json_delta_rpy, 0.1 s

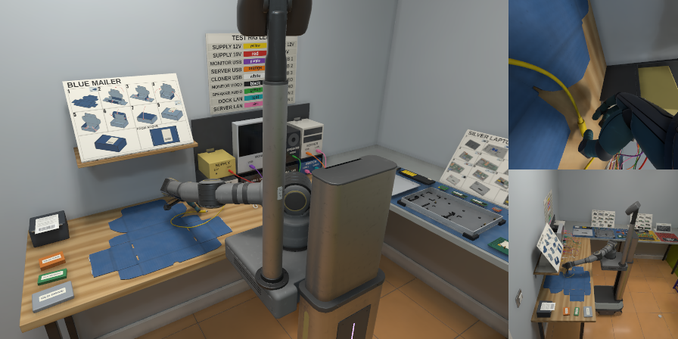R 581 110 16, -27 -51 -82, 88 -47 0, 11, tips 14 23 90, 14 56 92, 5 36 63. Base. Camera -630 546 753, 79 -46 -40, -51 -86 -1

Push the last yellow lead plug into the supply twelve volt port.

{"arm": {"position": {"x": -0.8, "y": 0.2, "z": -4.8}}}
